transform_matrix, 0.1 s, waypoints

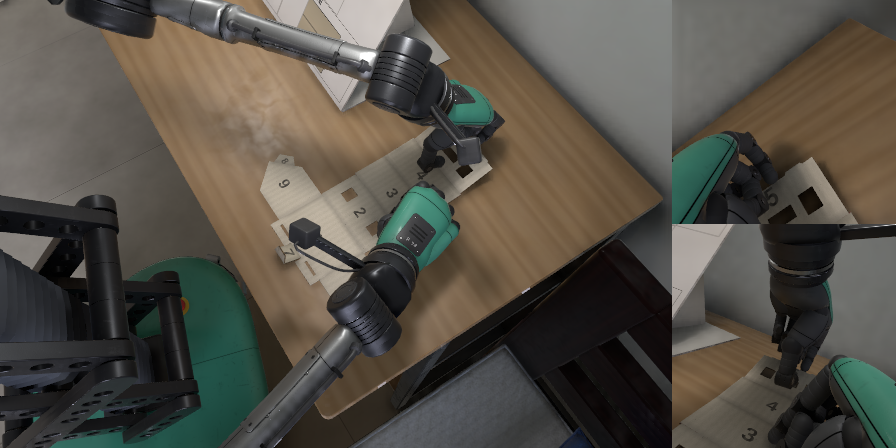R 524 -11 12, 17 56 -81, 81 39 44, 0, tips 21 44 81, 17 48 125, 6 43 74, -10 40 66, -22 39 60. L 607 31 20, -4 -7 -100, -96 -26 6, 29, tips 16 -17 107, 16 -79 108, 6 -44 74, -10 -40 66, -22 -39 60. Base. Camera 361 -306 659, 9 41 -91, 96 -28 -3
right matrix: -0.556 0.813 0.171 0.524 0.736 0.386 0.557 -0.011 0.387 0.436 -0.813 0.012; gripper: 0.000; thumb: 0.021 0.044 0.081; index: 0.017 0.048 0.125; middle: 0.006 0.043 0.074; ring: -0.010 0.040 0.066; little: -0.022 0.039 0.060
left matrix: 0.261 -0.964 -0.043 0.607 -0.964 -0.258 -0.071 0.031 0.057 0.060 -0.997 0.020; gripper: 0.029; thumb: 0.016 -0.017 0.107; index: 0.016 -0.079 0.108; middle: 0.006 -0.044 0.074; ring: -0.010 -0.040 0.066; little: -0.022 -0.039 0.060
base: 0.000 0.000 0.000

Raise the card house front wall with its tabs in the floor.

right matrix: -0.558 0.814 0.161 0.523 0.734 0.394 0.553 -0.010 0.387 0.427 -0.817 0.004; index: 0.015 0.053 0.126; ring: -0.010 0.040 0.067
left matrix: 0.266 -0.963 -0.048 0.598 -0.962 -0.262 -0.076 0.026 0.061 0.067 -0.996 0.024; gripper: 0.015; thumb: 0.015 -0.018 0.107; index: 0.018 -0.066 0.104; middle: 0.006 -0.044 0.075; little: -0.021 -0.039 0.060
base: -0.001 0.000 0.000
